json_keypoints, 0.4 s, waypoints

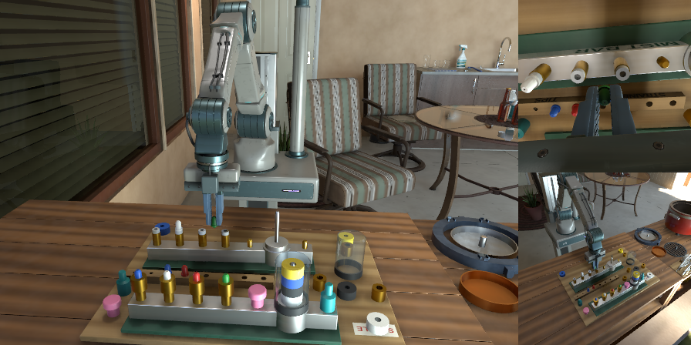R 594 -39 928, 1 0 -100, -4 100 0, 11. Base. Camera 1330 114 1308, -94 -7 -34, -8 100 0
{"arm": {"points": [593.2, -38.8, 1047.6, 594.8, -54.4, 927.7, 593.6, -23.6, 927.6]}, "base": [0.0, 0.0, 0.000]}

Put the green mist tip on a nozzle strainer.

{"arm": {"points": [582.0, -18.0, 1043.6, 583.2, -32.5, 923.6, 582.0, -3.5, 923.6]}, "base": [0.1, 0.0, 0.000]}
